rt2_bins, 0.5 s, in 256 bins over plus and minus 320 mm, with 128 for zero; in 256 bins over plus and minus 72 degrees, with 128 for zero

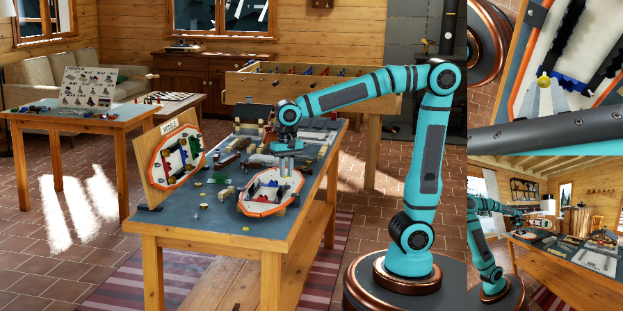R 548 -15 88, -1 0 -100, 98 22 -1, 19. Base. Camera 965 1904 735, -11 -95 -28, -99 12 0

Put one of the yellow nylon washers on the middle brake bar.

0 128 128 121 128 127 128 226 128 128 128
